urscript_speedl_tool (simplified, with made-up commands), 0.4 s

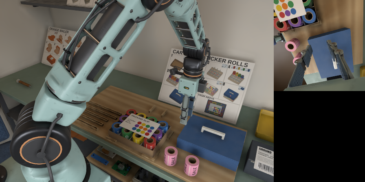R 184 508 624, 0 100 0, 54 0 84, 49. Base. Camera 664, -1 53 85, 100 3 0

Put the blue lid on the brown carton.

speedl(in_tool([-0.204, 0.076, 0.017, 0.00, 0.00, 0.00]), a=5)
rq_move(192)
set_base([0.000, 0.000, 0.000])
